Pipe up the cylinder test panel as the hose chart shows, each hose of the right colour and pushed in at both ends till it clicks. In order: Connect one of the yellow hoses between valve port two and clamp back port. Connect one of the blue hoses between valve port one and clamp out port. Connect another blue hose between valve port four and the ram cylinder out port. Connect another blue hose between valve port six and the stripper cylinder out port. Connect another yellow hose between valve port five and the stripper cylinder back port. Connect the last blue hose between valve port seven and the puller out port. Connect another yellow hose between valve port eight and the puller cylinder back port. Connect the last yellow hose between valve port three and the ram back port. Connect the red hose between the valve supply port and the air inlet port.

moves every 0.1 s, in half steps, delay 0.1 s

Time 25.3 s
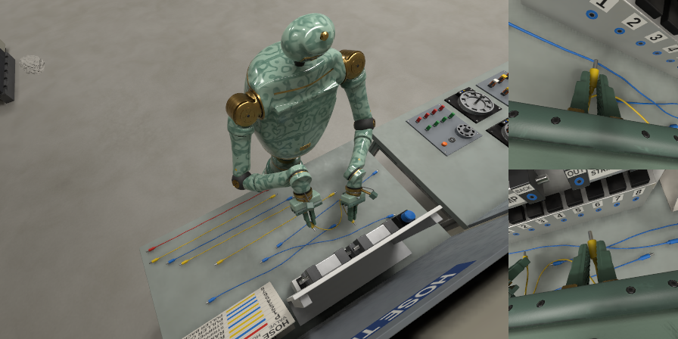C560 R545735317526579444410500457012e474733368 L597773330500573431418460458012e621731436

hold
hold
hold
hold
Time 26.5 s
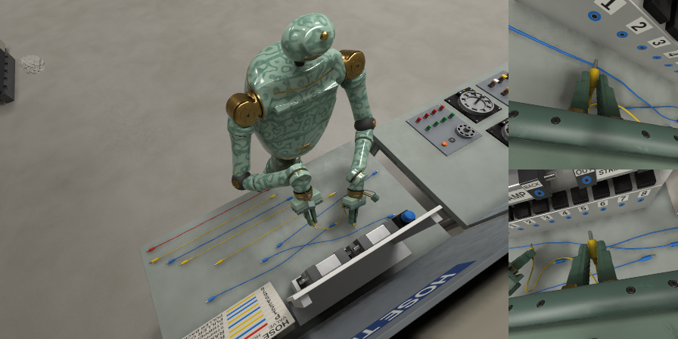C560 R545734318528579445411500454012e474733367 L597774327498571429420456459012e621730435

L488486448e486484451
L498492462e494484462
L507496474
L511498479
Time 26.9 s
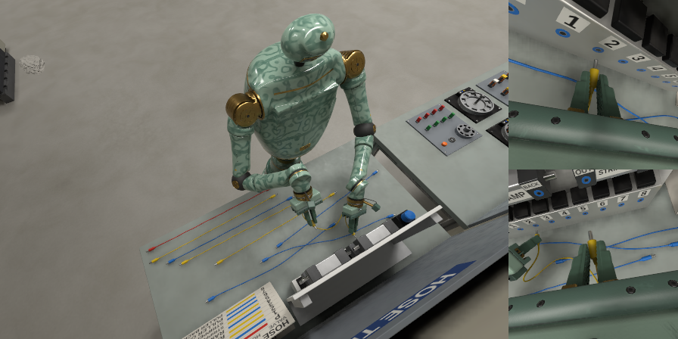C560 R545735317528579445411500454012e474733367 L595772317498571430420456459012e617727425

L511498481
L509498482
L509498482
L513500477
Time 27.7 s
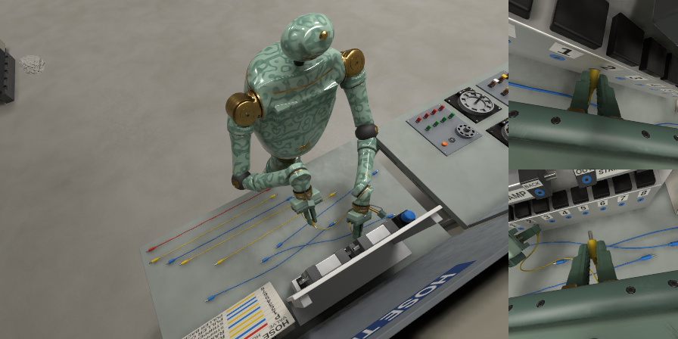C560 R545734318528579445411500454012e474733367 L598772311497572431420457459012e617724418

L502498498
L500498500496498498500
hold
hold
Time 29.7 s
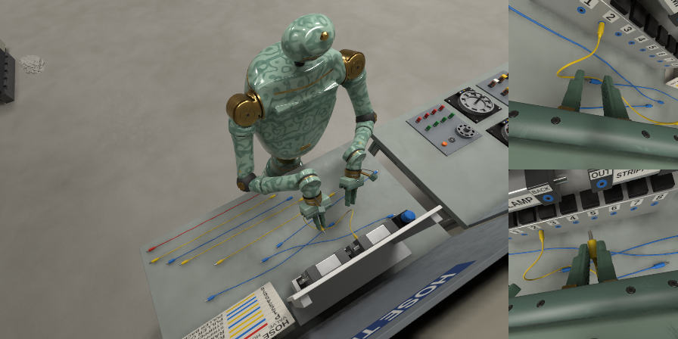C560 R555739314527579445411500455012e480731364 L593754345498571429420456459026e626731447

R528512491 L514464547
R510504498
hold
hold
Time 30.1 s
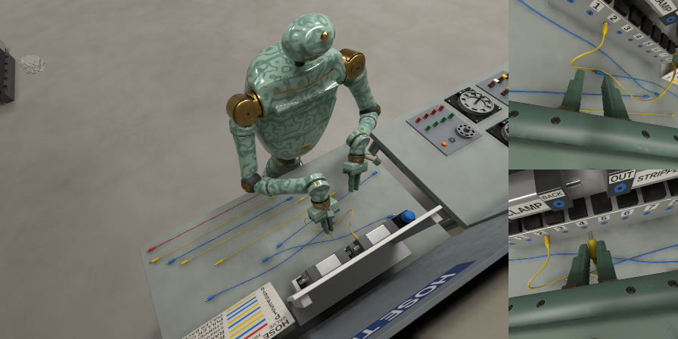C560 R562742311528579445411500454012e484730363 L596746356498571429420456459026e631729455

hold
hold
R504498500
R526500493
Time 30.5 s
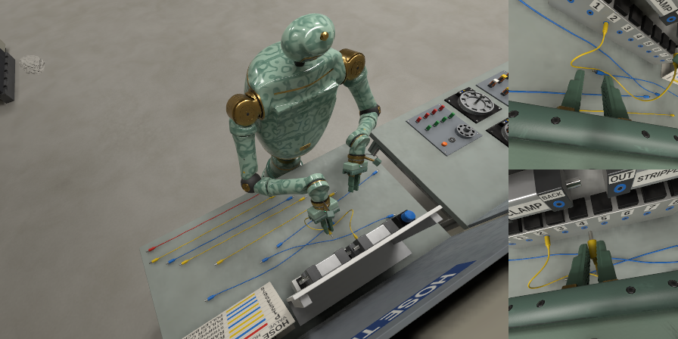C560 R561742311528579445411500454012e484730363 L596746356498571429420457459026e631729455

R551502486498500498500
R561502481498502498500
R557500481498502498500
R539498480
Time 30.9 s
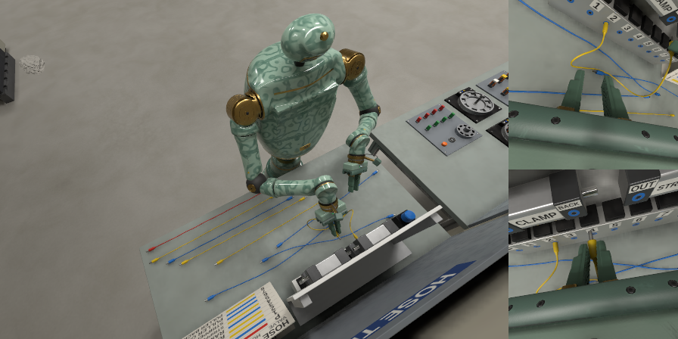C560 R570743309528578445411500455012e492728361 L596746356498571430420457459026e631729455

R521496477e513484481
R511498477e505484482
R509498480
R509498482
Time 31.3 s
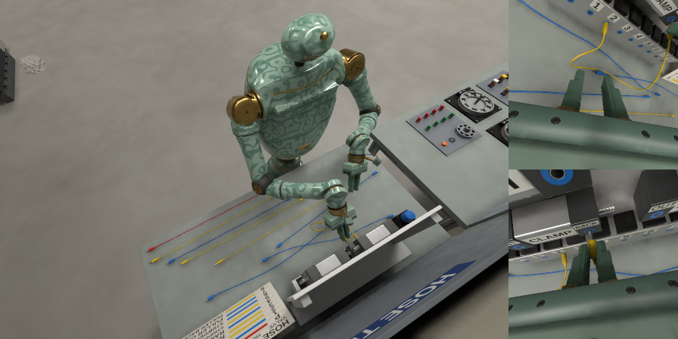C560 R576743304528578444411500455012e497725357 L596746356498571429420457459026e631729455

R509498480
R511498477
R511498474
R511498474
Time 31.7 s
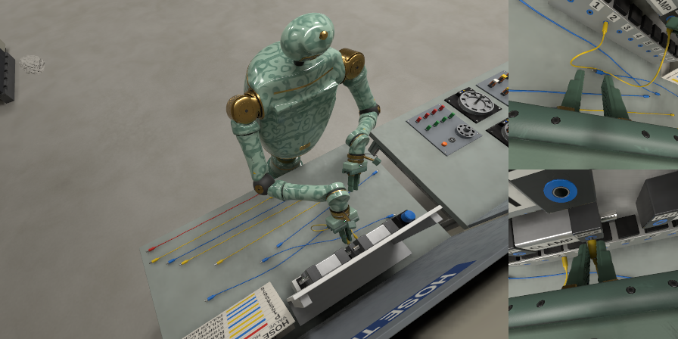C560 R578743302528579445411500455012e499723356 L595746356498571429420457459026e631729455

hold
R503498488
R500498494
R500498496
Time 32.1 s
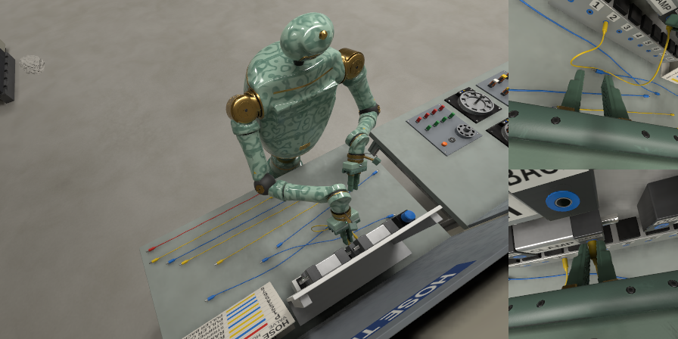C560 R578743301528579446411500455012e499722355 L595746356498571429420457459026e631729455

hold
hold
R500500500500500500500
hold
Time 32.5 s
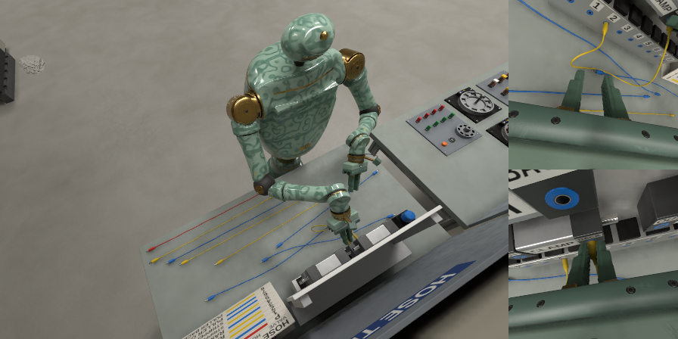C560 R578743301528579445411500455012e499723356 L596746356498571429420457459026e631729455

hold
hold
R500500500500500500515
hold
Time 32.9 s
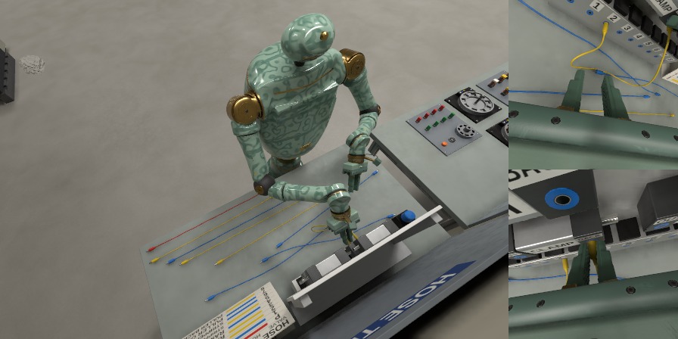C560 R578743301528579445411500455012e499723356 L596746356498571429420457459026e631729455

hold
hold
R491494514498500500500 L506498502502496498500
R468484547498500498500 L522496505508486490500
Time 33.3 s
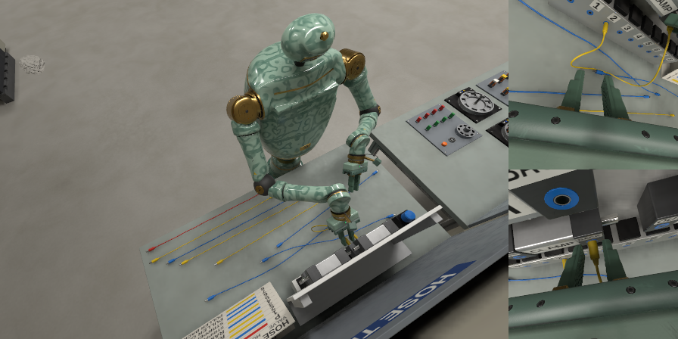C560 R578743301528579445411500455027e499723356 L596746356498571430420457459026e631729455

R441480563498506498500 L536492506513476485500
R412486544500518500500 L540490508515472483500
R393496515500530502500e452530538 L542492508515472481500
R384502493500536502500e449524532 L542494508517472481500
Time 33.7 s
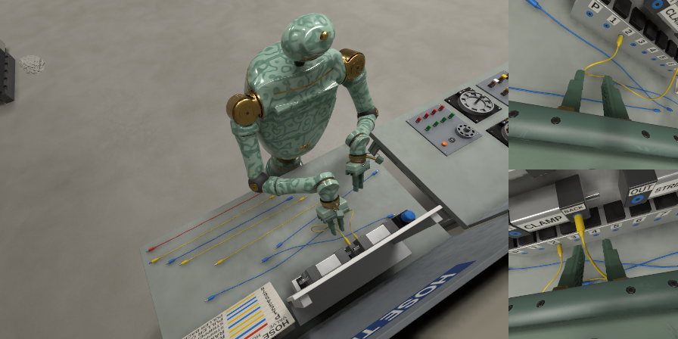C560 R567740310526578443408501460027e491730363 L602745357514576436424467445026e627731451

R381504485502536500500e449520530 L542494508517472481500
R379506483502536500500e451518530 L540494508517472481500
R377506483500536502500e453514530 L538496506515472481500
R379504483500538502500e457510528 L538498504515470481500
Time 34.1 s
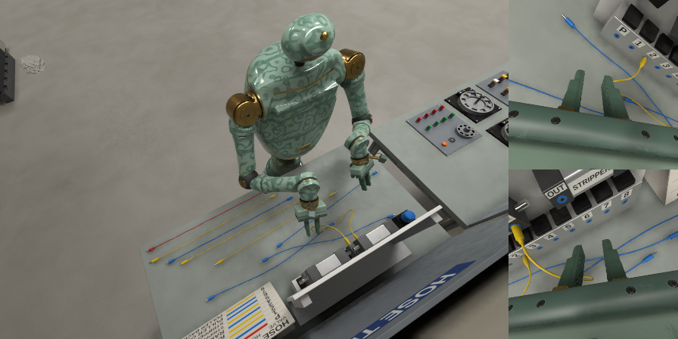C560 R542740308511578439401501484027e480734370 L611744359535579450433484427026e619734444

R381508483502538502500e457506526 L542506498515470483500
R385520481502538502500e457504524 L551520486512472489500
R397532478500540502500e461504522 L561536471506474494500
R419548478500540500500e475502515 L562554459502474498500
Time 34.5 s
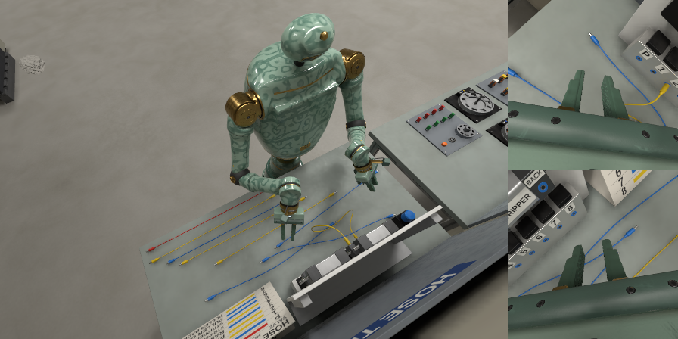C560 R517743304494579439401501511027e470736375 L620746358552579468449499414026e613734437

R441562479500540500500e490502510 L558564449500476498500
R459576478500540500500e502502504 L556566446500476500500
R469584475500540500500e514502497 L554566446498478500500
R475588475500540500500e522500491 L554568446498478500500
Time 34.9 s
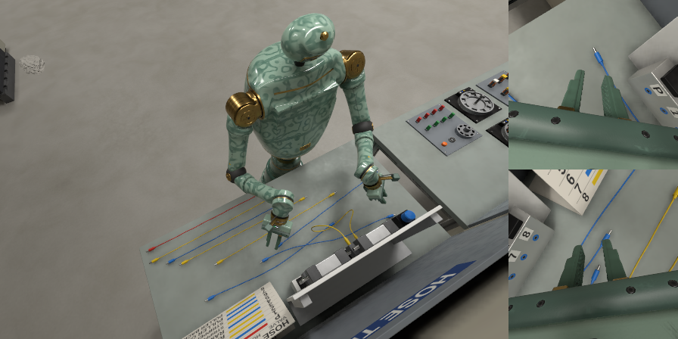C560 R503756299476579443408500539027e467736377 L633758348558579480466501406026e617729428

R481576481500534500500e522500491 L546558454498482500500
R490542490498518500500 L525530475498490502500
hold
R498498504500500500500
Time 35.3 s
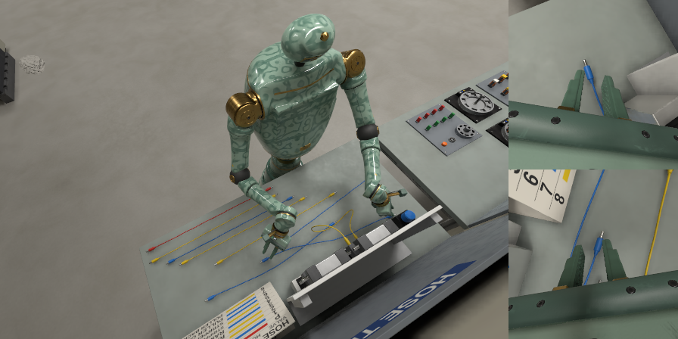C560 R499771295464579450419500559027e471736376 L642770339561579487478501402026e618723418

hold
hold
L500500498
R500500500 L500500500
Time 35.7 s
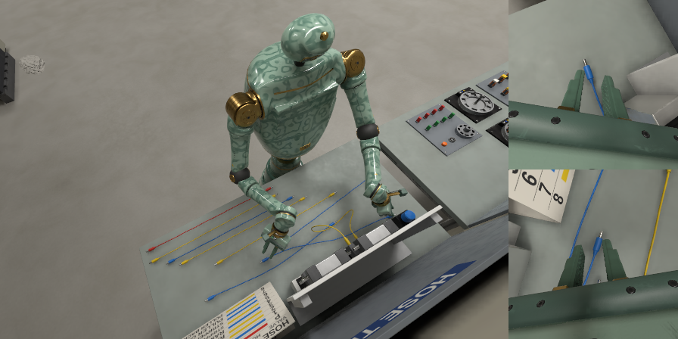C560 R499771295464579450419500559027e471736376 L642770339560579487478500402026e618723418

R498510498500512500500 L504516500
R496524494500526500500 L512536499500498500500
R496534490500532500500 L516546497
R494534490500534500500 L516548497500498500500
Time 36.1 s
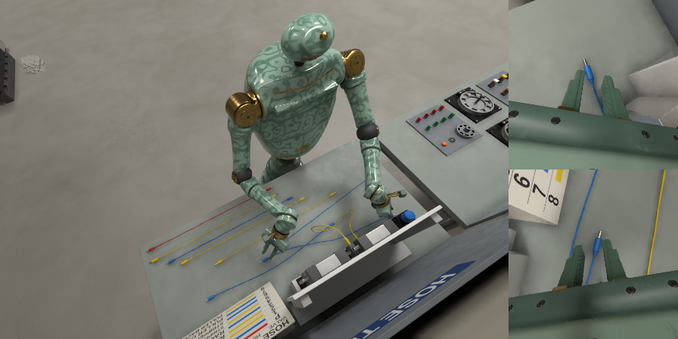C560 R498773295459579454425500566027e475736375 L643773339560579487479500402026e618723418

R494532492500534498500 L512538499
R494532494498532498500 L508526500
R492534494498522500500 L506520498
R490534494500512500500 L506518498
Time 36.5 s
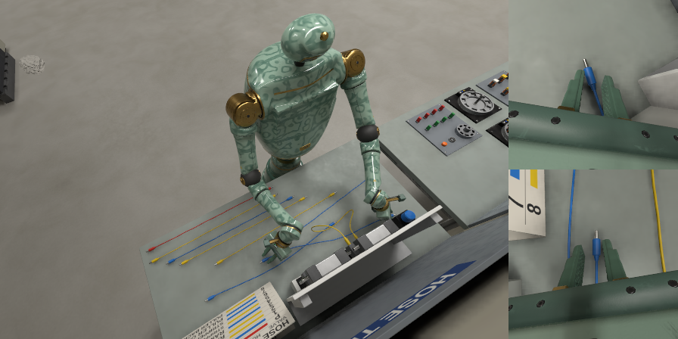C560 R497781293449579465443500582027e484735371 L646782338560579488480500402026e617721415

R492522496e493494488 L502512500
R496508500
L500500502
hold
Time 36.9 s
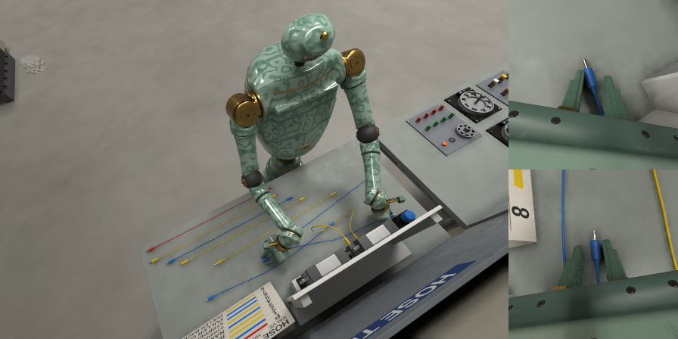C560 R496786292447579468448500585026e484734369 L647785338560579488480500402026e616721414

hold
hold
L500500502500500500474
hold
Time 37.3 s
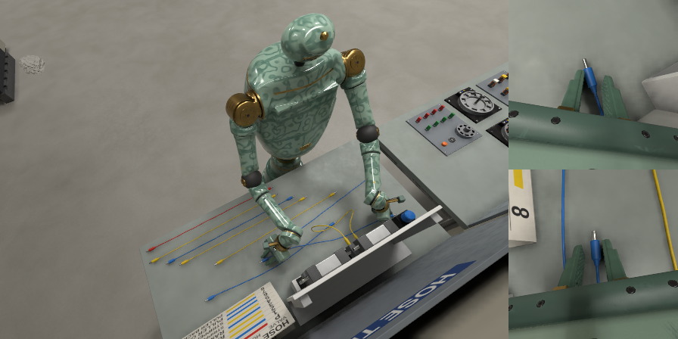C560 R496786292448579468448500585026e484734369 L647785338560579487480500402024e616721414

hold
L500500500
hold
hold
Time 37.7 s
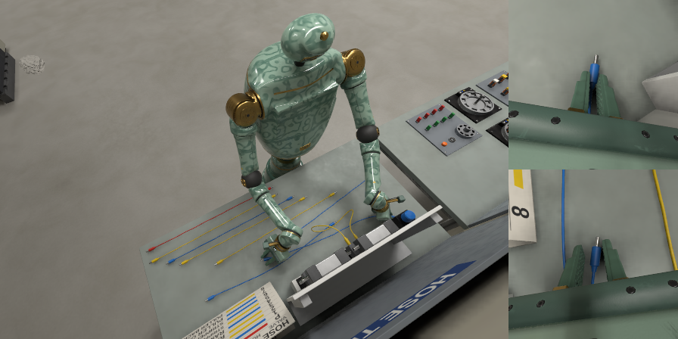C560 R496786292448579468448500585026e484734369 L647785338560579487480500402011e616721415

hold
R510500506
R518500509
R516500507
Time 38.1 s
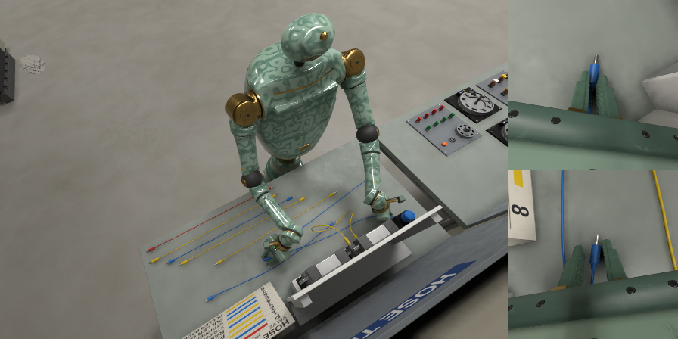C560 R497786293447579468448500585026e485734369 L647785338560579488480500402011e616721414

hold
hold
hold
R500500500500500500474
hold
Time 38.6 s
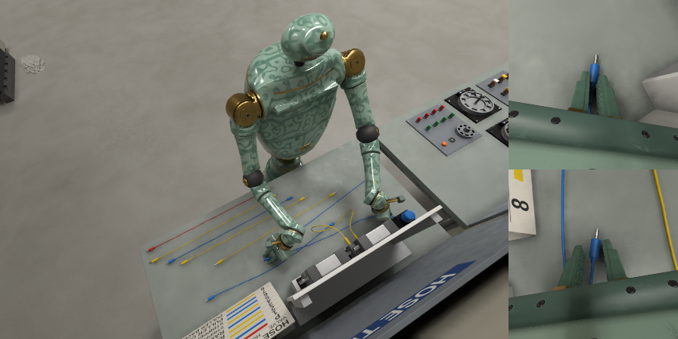C560 R498786293447579468448500585026e486734370 L647785338560579488480500402011e616721414

hold
hold
R500500500
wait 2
L500500500500500500510
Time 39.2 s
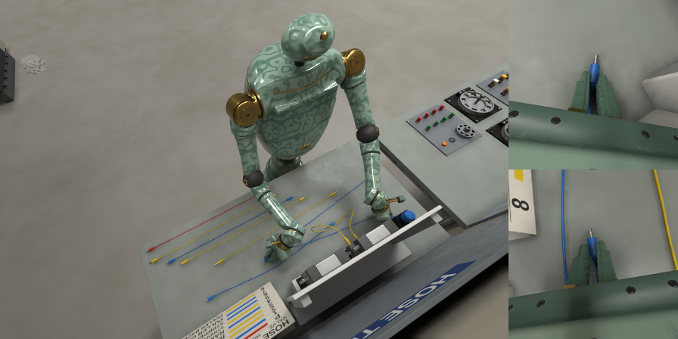C560 R498786293447579468448500585012e486734370 L647785338560579488480500402012e616721414

L500500500500500500506
hold
hold
L504500500
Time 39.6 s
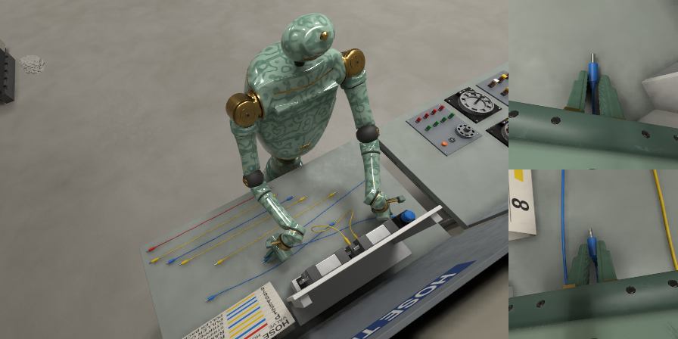C560 R498786293447579468448500585012e486734370 L647785338560579488480500402017e616721414

L508500500
L510500500
hold
hold
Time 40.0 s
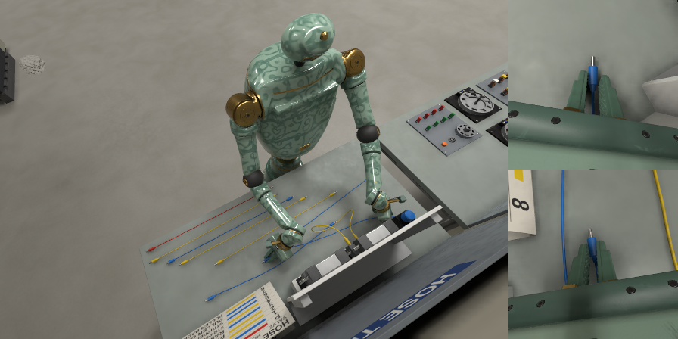C560 R498786293447579468448500585012e486734370 L648785338560579487480500402017e616721414

hold
L500500500500500500483
hold
hold
hold
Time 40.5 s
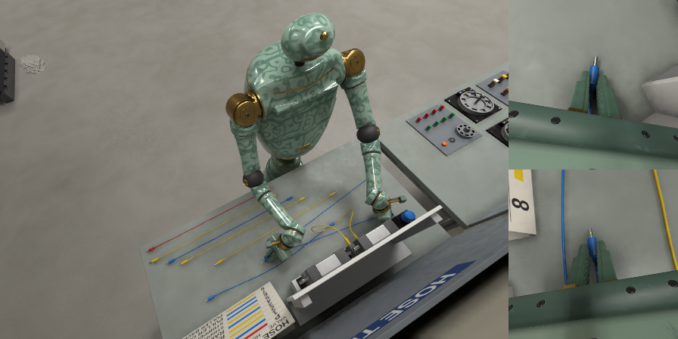C560 R498786293447579468448500585012e486734370 L648785338560579487480500402012e617720414

hold
hold
R504466506 L487466525e521516533
R509430514 L476432549
R511412526 L473416565
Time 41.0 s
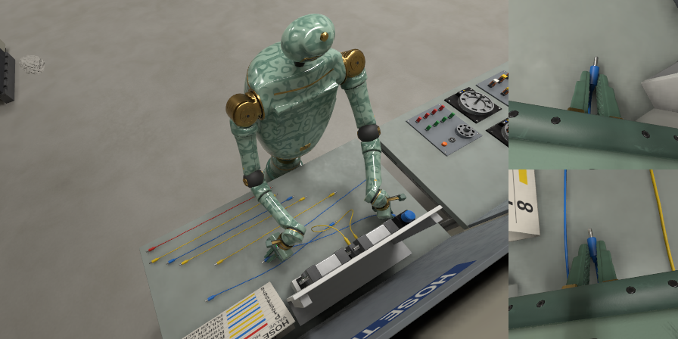C560 R499781294448579467447500585012e486734371 L646780341560579487479500402012e618722417

R507416532500498502500 L475420569
R504438542500484502500e494516540 L475438573502500498500
R500460552500472502500e462520552 L477458577
R499474564500464502500 L478472581502500498500
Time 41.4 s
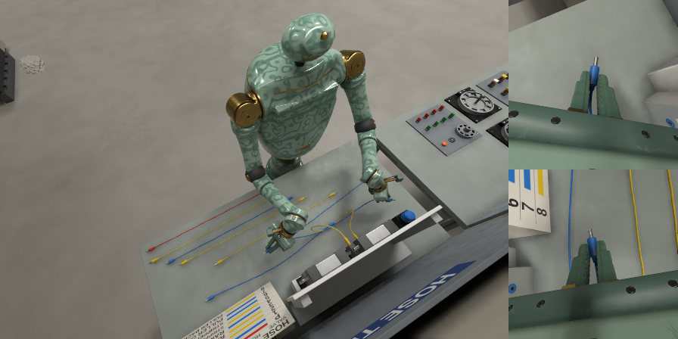C560 R501766301451579463441501581012e488737378 L640765355560579486478500402012e620730432

R499480572500462502500 L478478583500502498500e491524570
R499482574500462502500 L478482583500502500500e493520572
R499482574500462500500 L478484583502502500500e489518573
R503484570502462500500 L478484583502502500500
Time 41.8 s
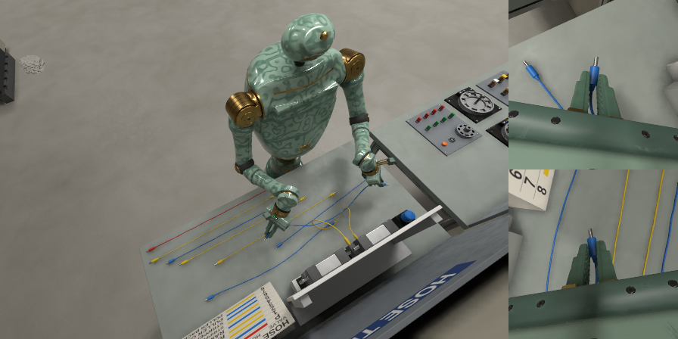C560 R500762316462578451421501561012e475741391 L635761373559579485476499403012e618735448

R509482564502462502500 L473484579502504500500
R520478551500462502500 L468482555502512498500
R534476539500462500500e458490504 L465482526500520498500
R549474520500462500500e477492485 L464484492500528500500e520492505
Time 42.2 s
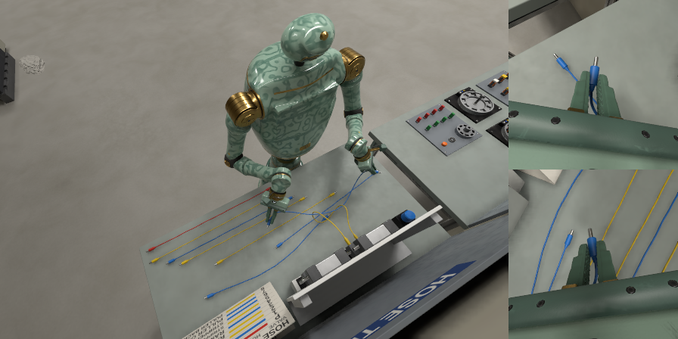C560 R503757328477578442407500537012e463740400 L629757386559578481469500405012e615737462

R558470505502462500500e499498472 L462488466502534500500e529488483
R568468499502462500500 L464488450500534500500e529488467
R572468497500460500500 L464488444500534502500e528486463
R572466495500460500500 L464488444500536502500e528484461
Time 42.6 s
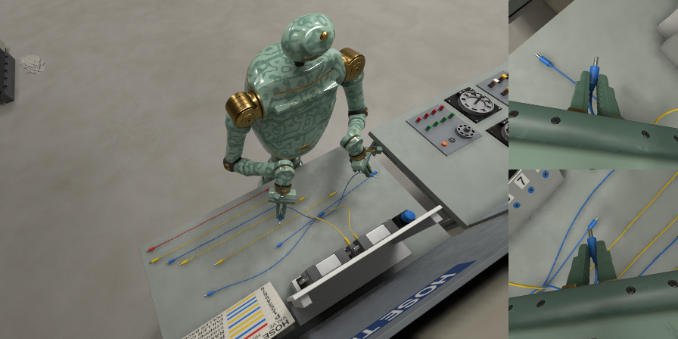C560 R516751330494579439401500510012e462739395 L621755378553578468448501414012e620735459

R570464495500462500500 L464488444500536502500e528484461
R572466495500462500500 L462488444500536502500e526484459
R574466497500462498500 L462488444498536502500
R572466497500462498500 L466494443498538500500
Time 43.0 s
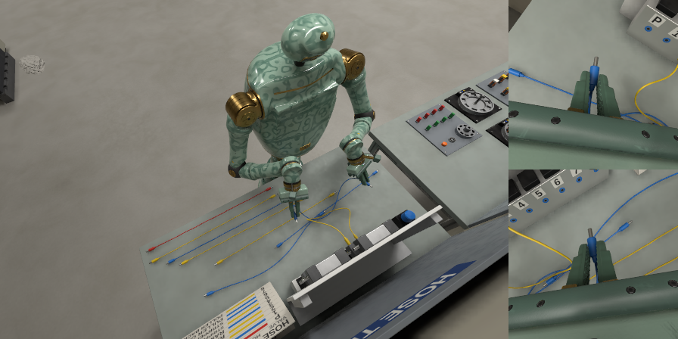C560 R532744329511579439402499482012e468739386 L613752366543579456428501431012e625732450

R570466497500462500500 L468500443500536500500
R566470493500468500500 L473510439500532502500
R558476489500476498500 L479522435500526502500
R549482486500486498500 L491542428498516502500
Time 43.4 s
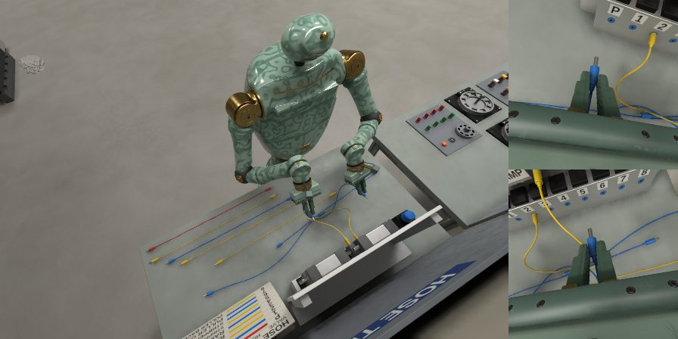C560 R546737327526579444409500458012e476738378 L608753354531579447413501450012e629728442

R541488484e533490473 L503562426e496486456
R535490482 L513574427e492488456
R533492483 L515570435e486490461
R522494491 L508544462
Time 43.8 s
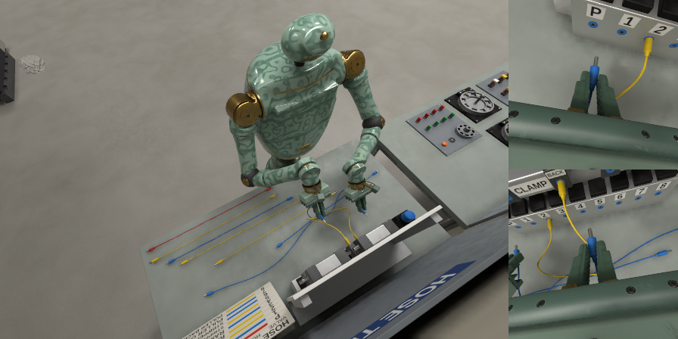C560 R555735324528579445411500454012e483735372 L609767338529579446411501454012e628725433

L503514488
hold
L500500502500500500500
L500500500
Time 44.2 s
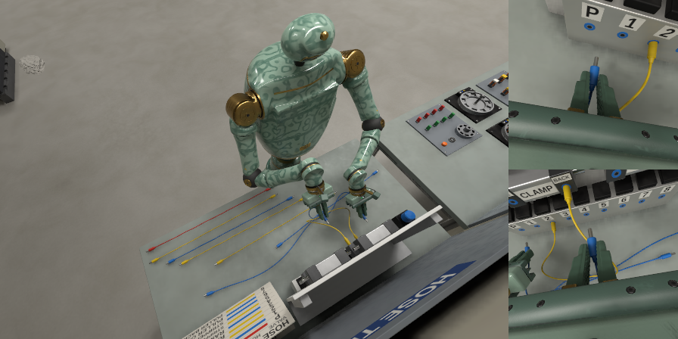C560 R557734323529578445411500454012e486735371 L609770335528579445411500454012e627724430

L498500496
L487502479
L478506459
L480508451
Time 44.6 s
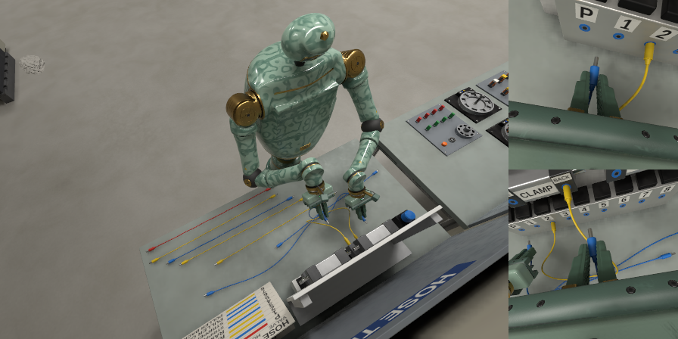C560 R557734323529579445411500454012e486735371 L608771332528579445411500454012e626724428

L486506453
L496502464500502500500
L507498474
L511498479500500500500
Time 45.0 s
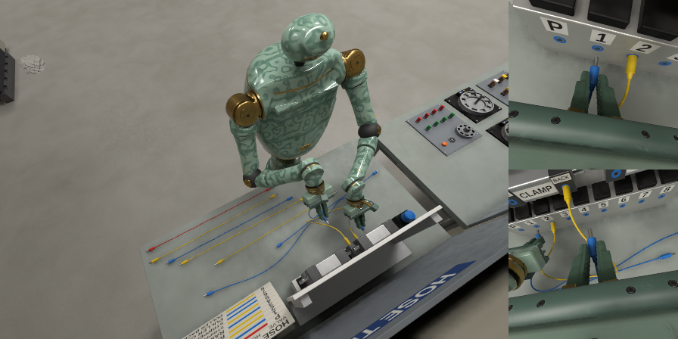C560 R557735323529579445411500454012e486735371 L606773323528579445411500455012e620723419

L511498479
L509498482
L509498480
R500500498 L513498475
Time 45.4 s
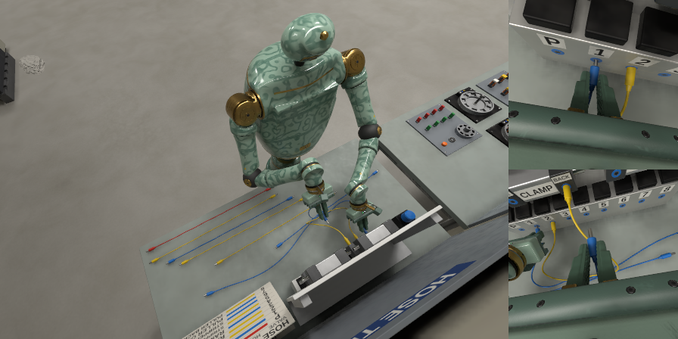C560 R557734323529578445411500454012e486735371 L608773319528579446411501454012e619721416

L513496475
L513496473
L511498476
L502498492
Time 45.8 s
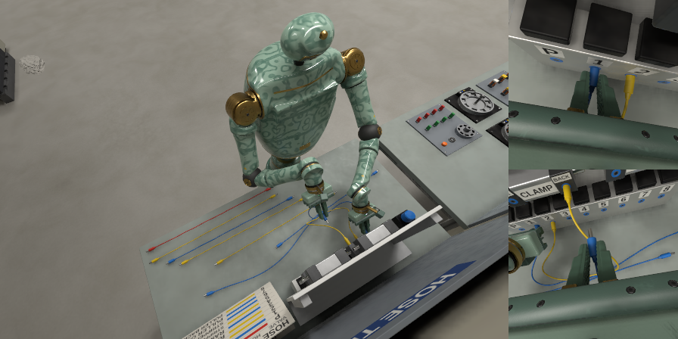C560 R557734323529578445411500454012e486734371 L609773317528580447411501454012e618719414

L498498500e510500506
L498498502
hold
hold
